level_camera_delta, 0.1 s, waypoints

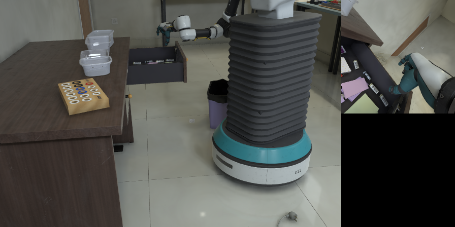R -64 406 1918, -27 85 46, -55 -52 65, 50, tips 14 2 124, 15 91 125, 6 44 74, -10 40 66, -21 40 59. Base. Camera 1141, -1 42 91, 100 3 0

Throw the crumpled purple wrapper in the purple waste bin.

R415561464443516530501t500499500m500500499r500500500l500500500 B499500500
